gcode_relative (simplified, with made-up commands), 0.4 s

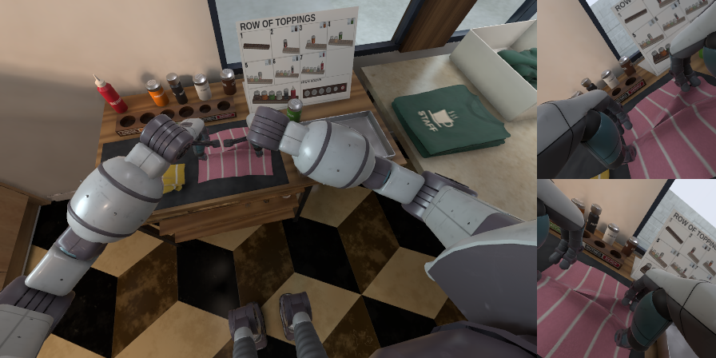R 613 -72 804, 1 -1 -100, 100 -8 1, 49, tips 22 23 153, 33 93 155, 9 91 155. L 627 113 810, 2 0 -100, -100 7 -2, 31, tips 21 -32 153, 34 -84 154, 9 -84 155. Base. Camera 177 -13 1421, 43 -10 -90, -21 -98 0

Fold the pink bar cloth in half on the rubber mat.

T1 G91 G1 X12.6 Y-2.5 Z7.1 A0.0 B0.0 C0.0 S47.3
T2 G91 G1 X0.0 Y0.0 Z0.0 A0.0 B0.0 C0.0 S31.8
